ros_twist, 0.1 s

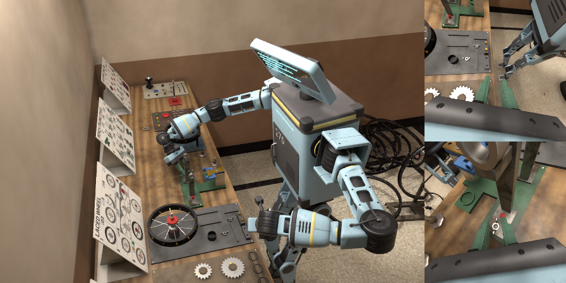R 493 -247 34, -44 51 -74, 77 64 -1, 26. L 307 307 178, -15 -59 -79, -96 27 -1, 23. Base. Camera 678 1087 1166, -19 -79 -58, -97 25 -1

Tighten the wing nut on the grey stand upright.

right_twist: {linear: {x: -0.008, y: -0.006, z: 0.020}, angular: {x: 0.00, y: 0.00, z: 0.00}}
right_gripper: {position: 0.033}
left_twist: {linear: {x: 0.000, y: 0.000, z: 0.000}, angular: {x: 0.00, y: 0.00, z: 0.00}}
left_gripper: {position: 0.023}
cmd_vel: {linear: {x: 0.000, y: 0.000}, angular: {z: 0.00}}
